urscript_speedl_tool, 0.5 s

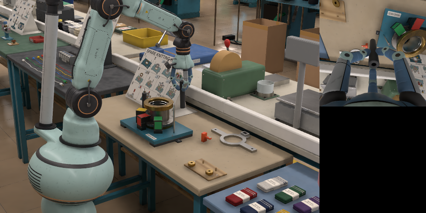R 96 670 2000, 1 100 -1, -23 1 97, 14, tips 0 -14 145, 14 8 146, -12 7 145. Base. Camera 937, 0 35 94, 100 0 0

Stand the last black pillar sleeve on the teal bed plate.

speedl(in_tool([0.023, 0.123, -0.025, 0.00, 0.00, -0.10]), a=5)
rq_move(223)
set_thumb([0.000, 0.000, 0.000])
set_index([0.000, 0.000, 0.000])
set_middle([0.000, 0.000, 0.000])
set_base([0.000, 0.000, 0.000])
